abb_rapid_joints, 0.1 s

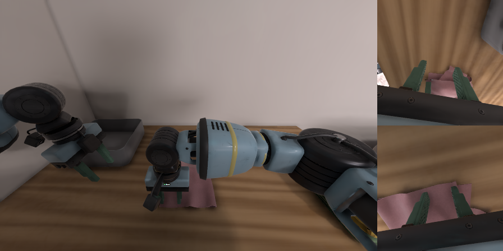R joints 129 5 -92 92 92 -88 -93, 473 56 789, 1 2 -100, 1 100 2, 42. L joints 137 58 -84 111 104 -89 134, 502 250 894, 8 -21 -98, 98 -16 11, 51. Torso joints 255. Base. Head 0 30. Camera 250 0 1180, 87 0 -50, 0 -100 0
T_ROB_R: MoveAbsJ [128.5,5.2,-91.7,91.7,92.0,-87.6,-93.2], vmax, fine, tool0;
T_ROB_R: g_MoveTo 41.7;
T_ROB_L: MoveAbsJ [136.5,58.1,-84.4,110.9,103.8,-89.2,134.4], vmax, fine, tool0;
T_ROB_L: g_MoveTo 51.0;
Set_torso [255.5];
Set_base [0.0,0.0,0.0];
Set_head [0.0,30.0];

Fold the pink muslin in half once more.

T_ROB_R: MoveAbsJ [127.8,4.9,-92.3,91.5,91.4,-87.3,-93.2], vmax, fine, tool0;
Set_base [0.0,0.1,0.0];
